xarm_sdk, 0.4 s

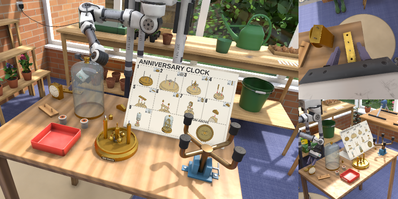R 536 -312 44, 5 -65 -76, -100 -7 0, 52. Base. Camera 1423 265 567, -85 -17 -50, -24 97 9
arm.set_servo_cartesian([535.5, -312.2, 44.2, 180.0, -40.3, -85.8])
arm.set_gripper_position(404)
base.move(0.0, 0.0, 0.0)

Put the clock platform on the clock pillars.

arm.set_servo_cartesian([535.1, -325.1, 19.8, 179.9, -40.3, -86.3])
arm.set_gripper_position(95)
